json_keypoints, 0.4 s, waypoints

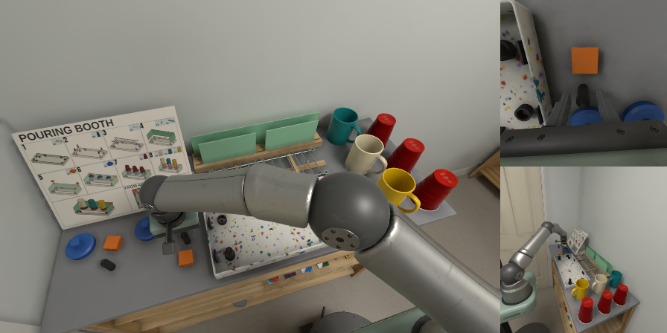R 466 503 39, -1 0 -100, 0 100 0, 39. Base. Camera 162 392 682, 60 -16 -78, -28 -96 -1
{"arm": {"points": [466.7, 503.9, 159.0, 466.0, 474.0, 39.1, 466.0, 532.8, 38.8]}, "base": [0.0, 0.0, 0.000]}

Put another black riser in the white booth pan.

{"arm": {"points": [466.8, 503.7, 154.1, 466.1, 473.9, 34.2, 466.1, 532.7, 34.0]}, "base": [-0.2, 0.0, 0.000]}
